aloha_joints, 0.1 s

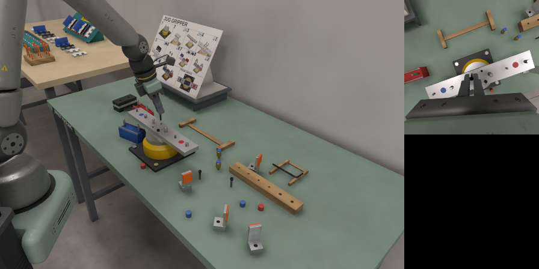R joints 27 16 -13 122 -7 28 29, 384 -307 958, 11 -24 -97, -89 -45 1, 8. Torso joints 511. Base. Camera -528 -466 1433, 85 2 -53, 2 -100 0
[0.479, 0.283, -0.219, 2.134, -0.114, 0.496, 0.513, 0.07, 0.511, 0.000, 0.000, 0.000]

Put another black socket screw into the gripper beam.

[0.482, 0.307, -0.218, 2.141, -0.110, 0.465, 0.511, 0.00, 0.511, 0.000, 0.000, 0.000]
